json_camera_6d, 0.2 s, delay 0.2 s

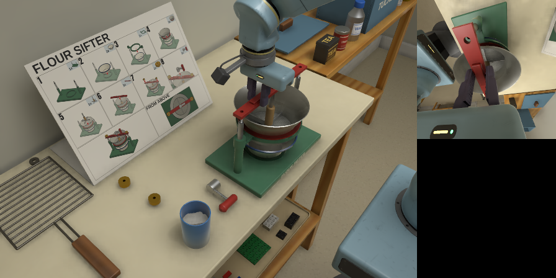R 96 -93 813, 1 73 68, -75 -45 49, 21. Camera 1509, 0 -73 -68
{"arm": {"position": [0.096, -0.093, 0.813], "rotation": [-0.664, 0.514, -0.543, -0.748, -0.450, 0.488], "gripper": 0.021}}

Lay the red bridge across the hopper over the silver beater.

{"arm": {"position": [0.096, -0.085, 0.821], "rotation": [-0.663, 0.519, -0.539, -0.748, -0.446, 0.491], "gripper": 0.000}}
